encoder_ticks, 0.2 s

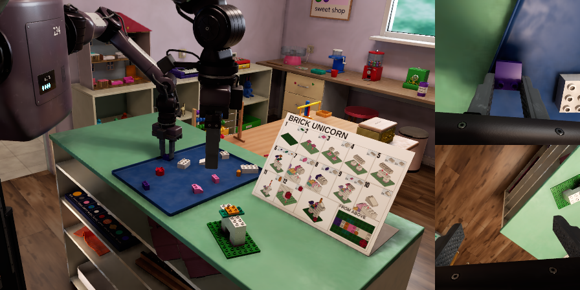R joints 132 30 -122 100 -76 34 154, 488 -152 378, 0 0 -100, 0 100 0, 110. L joints 77 91 -121 86 -45 3 -31, 284 577 29, 0 0 -100, 89 -45 0, 31. Torso joints 873. Base. Camera 509 -782 644, -2 92 -38, 100 4 5
3554,2389,662,3185,1185,2433,3800,110,2927,3087,666,3027,1531,2081,1698,31,873,0,0,2048

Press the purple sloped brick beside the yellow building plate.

3554,2389,662,3185,1185,2432,3800,110,2927,3087,666,3027,1531,2081,1699,0,873,0,0,2048
